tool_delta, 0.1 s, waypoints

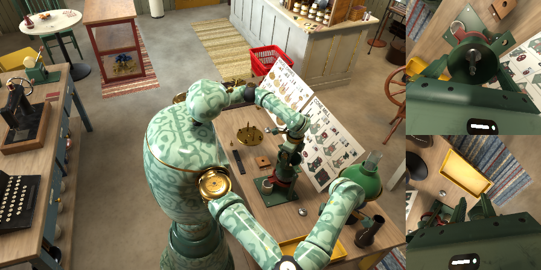R 382 898 456, -1 100 0, -41 0 -91, 34. L 347 950 817, 0 100 0, 65 0 76, 107. Base. Camera 1174, -3 69 72, 100 4 0

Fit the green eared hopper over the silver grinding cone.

R500500500500502500500 L500499501501500499490 B500500500
